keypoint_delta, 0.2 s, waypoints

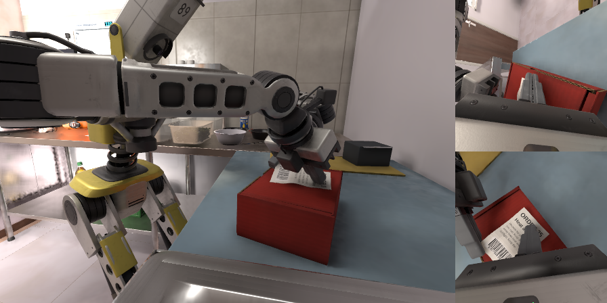R 179 150 412, 56 74 38, 59 -3 -81, 0. L 109 143 486, -66 53 -54, 25 82 51, 0. Base. Camera 249, 0 24 97, 100 -1 0

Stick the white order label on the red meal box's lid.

R500505501496501503502501496 L501498500503512508495488493 B500500500
